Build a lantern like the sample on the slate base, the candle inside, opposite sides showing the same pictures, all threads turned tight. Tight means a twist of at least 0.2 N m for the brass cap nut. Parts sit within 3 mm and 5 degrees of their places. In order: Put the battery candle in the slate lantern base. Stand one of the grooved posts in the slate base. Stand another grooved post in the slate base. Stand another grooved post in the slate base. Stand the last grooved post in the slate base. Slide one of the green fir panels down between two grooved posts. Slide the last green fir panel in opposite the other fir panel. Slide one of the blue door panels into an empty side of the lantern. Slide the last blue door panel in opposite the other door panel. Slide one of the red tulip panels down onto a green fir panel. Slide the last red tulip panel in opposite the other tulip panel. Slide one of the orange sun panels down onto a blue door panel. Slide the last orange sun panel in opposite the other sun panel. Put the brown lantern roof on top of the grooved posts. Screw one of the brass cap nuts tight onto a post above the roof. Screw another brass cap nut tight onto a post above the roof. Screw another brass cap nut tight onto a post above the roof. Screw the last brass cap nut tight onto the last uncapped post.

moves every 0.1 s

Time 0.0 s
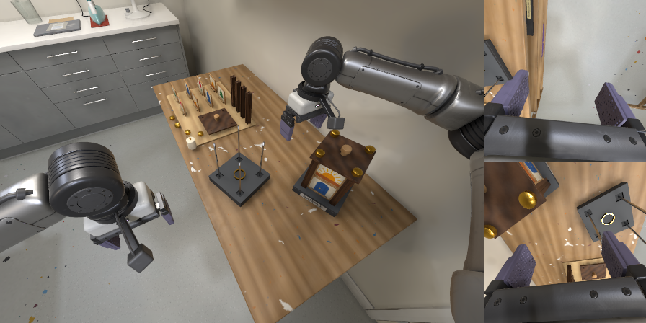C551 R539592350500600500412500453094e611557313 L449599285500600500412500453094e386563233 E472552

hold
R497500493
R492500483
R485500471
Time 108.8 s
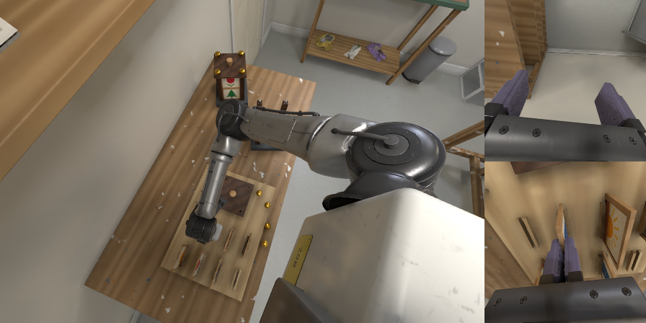C569 R471693257500600500594500466004e498618328 L414647135500600500453500412094e466566082 E438568

R502471509500504500500
R506472518500508499500
R512472530500512499500
R515472540500514500500
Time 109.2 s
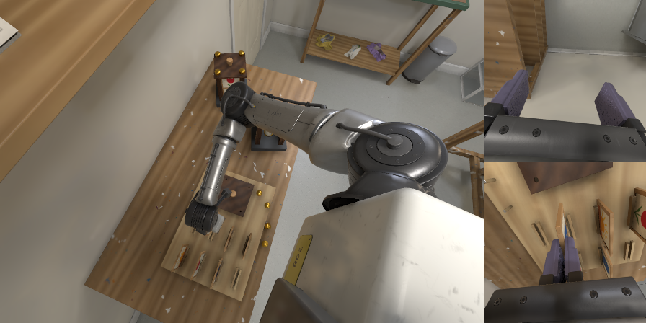C569 R474681266500600500589500454004e502612336 L414647135500600500453500412094e466566082 E438568

R518474546500515500500e534476540
R520475547500515500500
R521476546500515500500
R522478546500516499500
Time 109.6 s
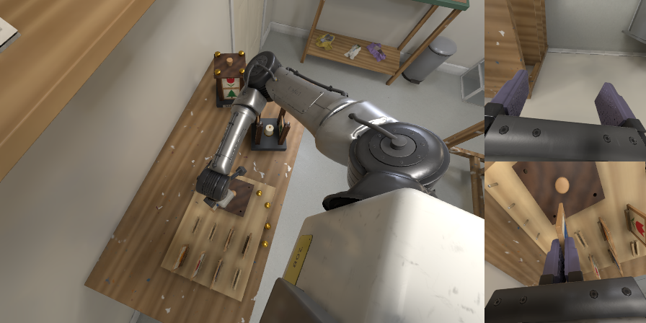C569 R483671285500600500577500436004e518603352 L414647135500600500453500412094e466566082 E438568

R523479546500516499500
R524479546500515500500
R526479546500515500500
R526480545500515500500e556471516
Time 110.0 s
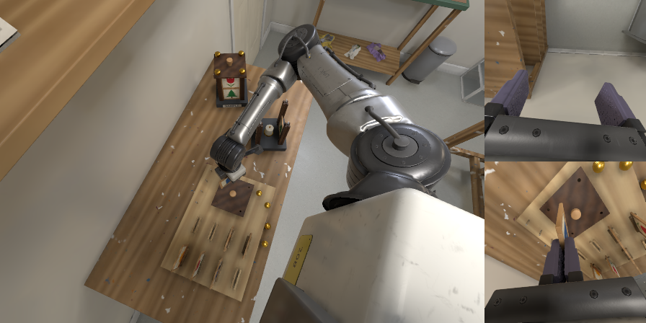C569 R493662304500600499560500420004e541592363 L414647135500600500453500412094e466566082 E438568

R528481545500515500500e557470511
R529481544501515500500
R530482543500516499500
R531481543500516499500
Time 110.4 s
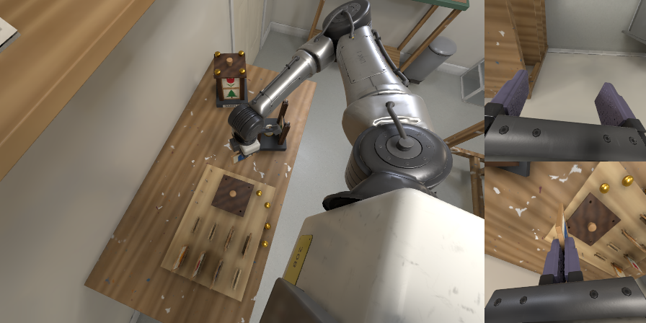C569 R505654322500600499541499409004e566581366 L414647135500600500453500412094e466566082 E438568

R532482542500515500500
R533483541501515500500
R535484541500515500500
R535484541500515500500
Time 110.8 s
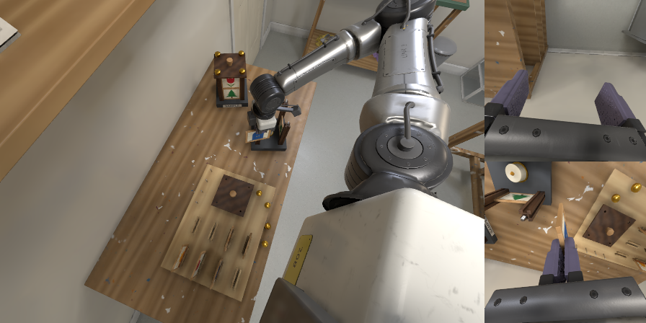C569 R518648337500600500523500403004e590571360 L414647135500600500453500412094e466566082 E438568

R537485540500515500500
R536488538501515500500
R531493531500513500500
R524498523500509500500e521495486
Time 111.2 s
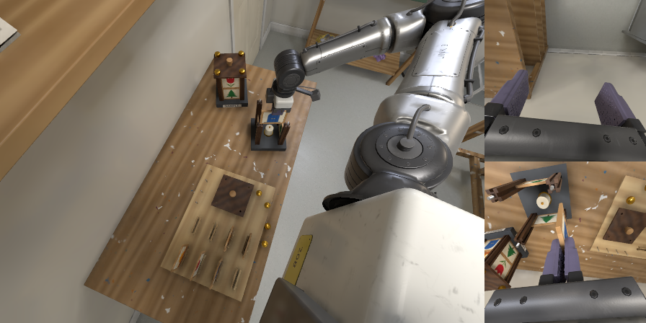C569 R533642354500600500501500400004e607564351 L414647135500600500453500412094e466566082 E438568

R513500512500505499500e512500492
hold
hold
hold
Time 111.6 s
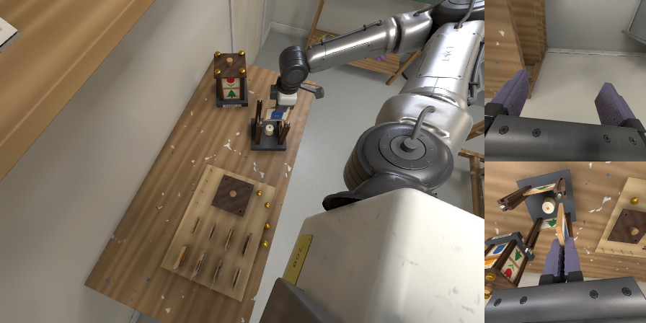C569 R536643356500600500498500400004e610565349 L414647135500600500453500412094e466566082 E438568

R498508500501500497500
R498515501501500495500
R497516500500500495500
R499513500500500496500
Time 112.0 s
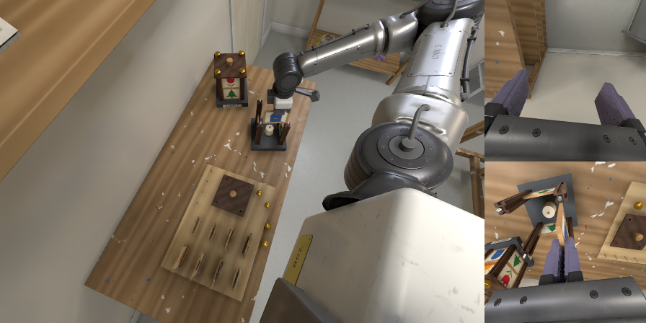C569 R535648356506600500498500400004e606566352 L414647135500600500453500412094e466566082 E438568

R499510500
R499507500
R498504500
R498502500
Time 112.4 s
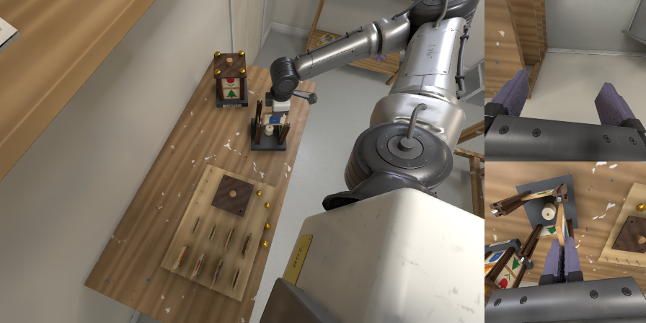C569 R534650356507600500498501400004e603567354 L414647135500600500453500412094e466566082 E438568

R499502500500500503500
R502503500500500505500
R504503500500500505500
R503502500500500504500
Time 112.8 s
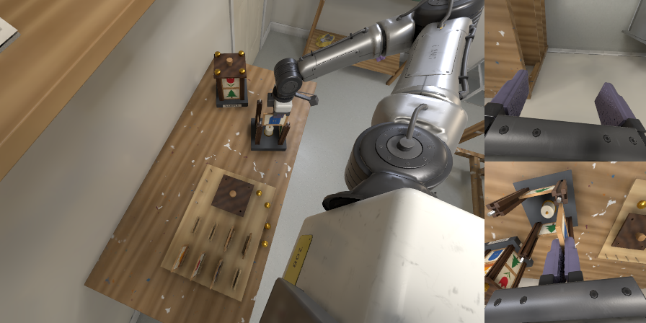C569 R535652356502600500498500400004e605566353 L414647135500600500453500412094e466566082 E438568

hold
hold
R500500500
hold
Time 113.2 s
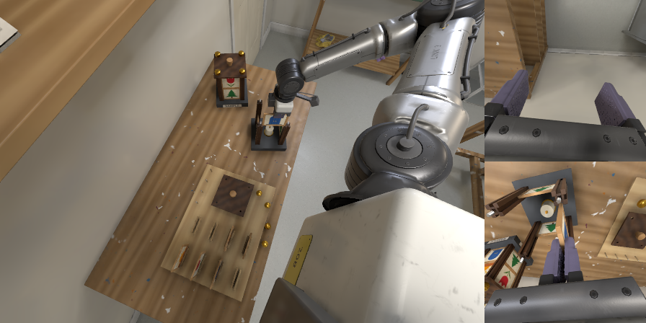C569 R535652356500600500498500400004e606566352 L414647135500600500453500412094e466566082 E438568

R501502500
R500515500
R500531500
R500543500
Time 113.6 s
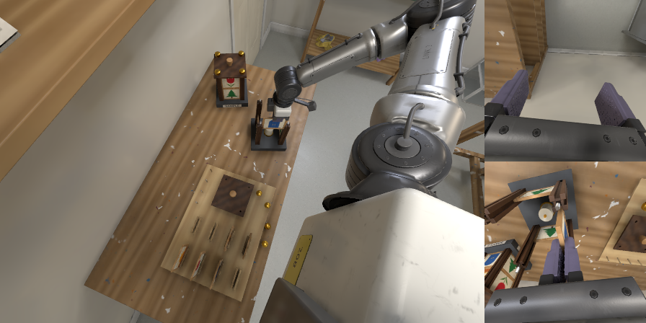C569 R535660356500600500498500400004e603567354 L414647135500600500453500412094e466566082 E438568

R500547500
R500549500
R500548500
R500544500
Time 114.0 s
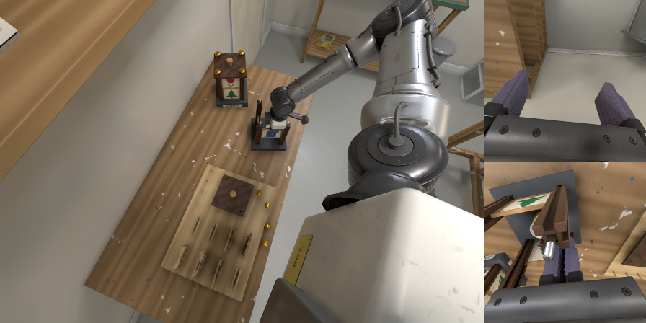C569 R535680356500600500498500400004e593574359 L414647135500600500453500412094e466566082 E438568

R500537500
R500527500
R500516500
R500507500
